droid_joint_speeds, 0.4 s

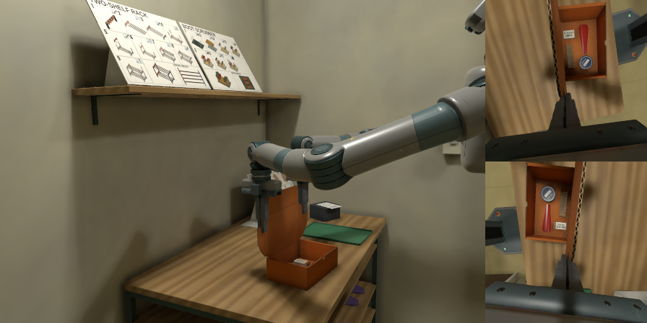R joints 67 18 -74 79 68 -94 -21, 667 -78 1009, -1 0 -100, 98 -21 -1, 2. L joints 66 27 -67 72 66 -94 -56, 715 208 1012, -1 0 -100, -99 11 1, 2. Torso joints 904. Base. Camera 188 1375 1412, 45 -88 -13, -89 -45 -2

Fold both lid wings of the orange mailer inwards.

[-0.09, 0.02, 0.06, 0.21, -0.16, -0.07, 0.82, 1.00, -0.12, 0.09, 0.11, 0.28, -0.11, -0.02, 0.81, 1.00, 0.000, 0.000, 0.000, 0.000]
